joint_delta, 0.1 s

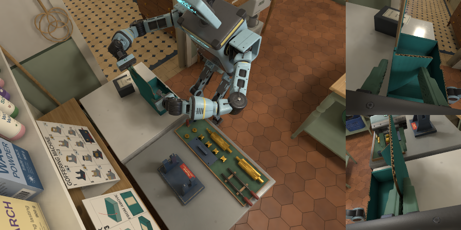R joints 110 34 -66 76 -55 68 -53, 605 -74 230, 0 87 -50, 100 -1 0, 3. L joints 107 41 -73 82 -50 62 -61, 587 101 170, 0 -87 -49, -100 0 -1, 52. Torso joints 396. Base. Camera 877 752 1108, -26 -45 -85, -78 62 -9

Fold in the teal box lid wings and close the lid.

R499500498502498497502497 L500472498484493490508460 B500500500
